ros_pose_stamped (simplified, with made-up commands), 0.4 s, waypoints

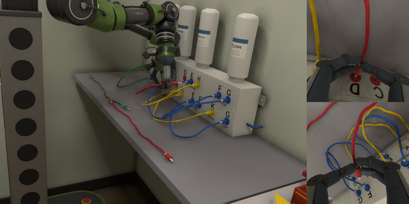R 350 -202 148, 27 2 -96, 56 81 18, 2, tips 0 -12 129, 12 4 131, -12 11 131. L 473 78 39, 13 1 -99, -16 99 -1, 3, tips 0 14 128, 12 -3 130, -12 -11 131. Base. Camera -188 -1060 436, 46 82 -34, 89 -46 9
right_pose: {position: {x: 0.3499, y: -0.2024, z: 0.1480}, orientation: {x: 0.306, y: 0.942, z: 0.054, w: 0.128}}
right_gripper: {position: 0.0024}
right_thumb: {thumb_x: 0.0000, thumb_y: -0.0121, thumb_z: 0.1287}
right_index: {index_x: 0.0115, index_y: 0.0038, index_z: 0.1312}
right_middle: {middle_x: -0.0115, middle_y: 0.0110, middle_z: 0.1305}
left_pose: {position: {x: 0.4726, y: 0.0776, z: 0.0385}, orientation: {x: -0.078, y: 0.995, z: 0.001, w: 0.063}}
left_gripper: {position: 0.0034}
left_thumb: {thumb_x: 0.0000, thumb_y: 0.0138, thumb_z: 0.1283}
left_index: {index_x: 0.0115, index_y: -0.0027, index_z: 0.1304}
left_middle: {middle_x: -0.0115, middle_y: -0.0106, middle_z: 0.1308}
base: {forward: 0.0000, left: 0.0000, turn_left: 0.000}

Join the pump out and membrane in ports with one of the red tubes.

right_pose: {position: {x: 0.3498, y: -0.2023, z: 0.1480}, orientation: {x: 0.308, y: 0.942, z: 0.049, w: 0.124}}
right_gripper: {position: 0.0000}
right_thumb: {thumb_x: 0.0000, thumb_y: -0.0070, thumb_z: 0.1258}
right_index: {index_x: 0.0115, index_y: -0.0016, index_z: 0.1279}
right_middle: {middle_x: -0.0115, middle_y: 0.0067, middle_z: 0.1283}
left_pose: {position: {x: 0.4819, y: 0.0775, z: 0.0388}, orientation: {x: -0.078, y: 0.995, z: 0.001, w: 0.063}}
left_gripper: {position: 0.0000}
left_thumb: {thumb_x: 0.0000, thumb_y: 0.0079, thumb_z: 0.1253}
left_index: {index_x: 0.0115, index_y: 0.0024, index_z: 0.1273}
left_middle: {middle_x: -0.0115, middle_y: -0.0051, middle_z: 0.1279}
base: {forward: 0.0000, left: -0.0005, turn_left: 0.000}
